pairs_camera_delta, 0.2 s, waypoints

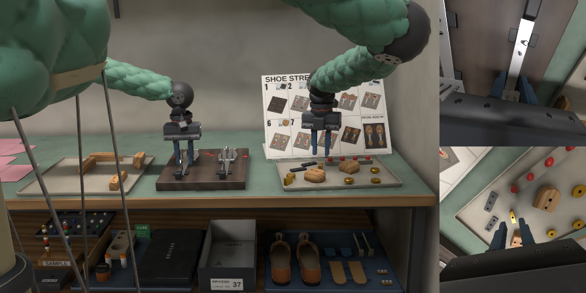R 309 14 1417, 5 95 29, 92 8 -39, 26. L -110 44 1462, 6 95 29, -99 3 10, 29. Base. Camera 507, -5 -96 -29

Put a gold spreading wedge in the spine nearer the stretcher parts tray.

R: position x=+1 y=+24 z=+7 rotation rx=-0.4 ry=-0.6 rz=-0.5 | L: position x=-2 y=-29 z=-9 rotation rx=+0.2 ry=-0.1 rz=+0.4 grip=-1 | base forward=+0 left=+0 turn_left=+0.0
